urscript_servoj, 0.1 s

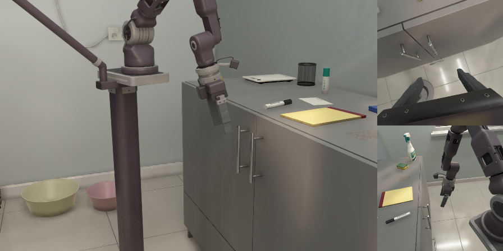R joints 1 45 17 127 18 1 -75, 443 81 849, 10 24 -97, 92 -39 0, 90. Camera 1317 -717 1168, -77 59 -26, 61 79 -1
servoj([0.0178, 0.7934, 0.3007, 2.2087, 0.3173, 0.0169, -1.3073])
rq_move(47)

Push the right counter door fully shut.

servoj([0.0250, 0.7895, 0.3025, 2.2128, 0.3149, 0.0180, -1.3098])
